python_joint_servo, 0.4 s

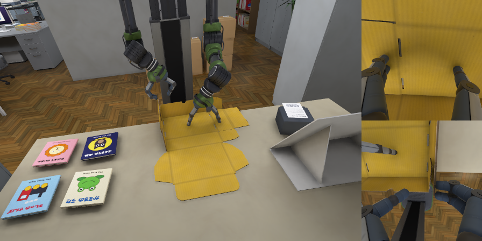R joints -7 -6 115 43 -98 98, 433 -97 129, 13 6 -99, 13 -99 -4, 46, tips 0 -32 129, 12 31 130, -12 31 130. L joints -9 9 80 39 -83 97, 514 86 16, 1 1 -100, 1 -100 -1, 126, tips 0 75 146, 12 -74 147, -12 -74 147. Torso joints 685. Base. Camera 1246 -61 595, -80 4 -61, 11 99 -8
right.servo_j([-0.122, -0.103, 2.007, 0.750, -1.713, 1.704])
right.gripper.move(0.046)
right.move_thumb(0.000, -0.032, 0.129)
right.move_index(0.012, 0.031, 0.130)
right.move_middle(-0.012, 0.031, 0.130)
left.servo_j([-0.152, 0.153, 1.403, 0.683, -1.450, 1.684])
left.gripper.move(0.126)
left.move_thumb(0.000, 0.075, 0.146)
left.move_index(0.012, -0.074, 0.147)
left.move_middle(-0.012, -0.074, 0.147)
torso.move(0.685)
base.move(0.000, 0.000, 0.000)

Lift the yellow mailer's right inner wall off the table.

right.servo_j([-0.195, -0.074, 2.058, 0.745, -1.725, 1.810])
right.gripper.move(0.045)
right.move_thumb(0.000, -0.032, 0.130)
right.move_index(0.012, 0.029, 0.130)
left.servo_j([-0.160, 0.156, 1.379, 0.668, -1.440, 1.681])
left.move_thumb(0.000, 0.074, 0.146)
left.move_index(0.012, -0.071, 0.147)
left.move_middle(-0.012, -0.070, 0.148)
base.move(0.000, 0.000, 0.001)
